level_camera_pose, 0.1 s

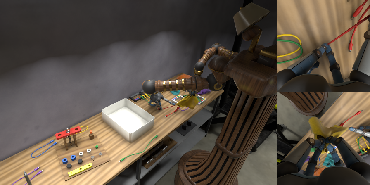R 562 943 1483, 0 100 0, -70 0 71, 8, tips 0 -5 177, 13 6 179, 3 22 173, -14 7 179. L 270 1148 1510, 32 95 -8, 92 -33 -21, 168, tips 0 153 150, 4 12 181, 0 -34 132, -8 13 182. Base. Camera 1170, 3 54 84, 100 -5 0
R641736621500600500430500571008t500500500i500500500m500500500r500500500 L568787628532595492592467479168t500500500i500500500m500500500r500500500 B500500500

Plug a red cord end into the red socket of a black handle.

R642735621500600500430500572001t500527478i456494462m498475483r546494463 L566789627528596493593471477153t500495505i495491498r504489499
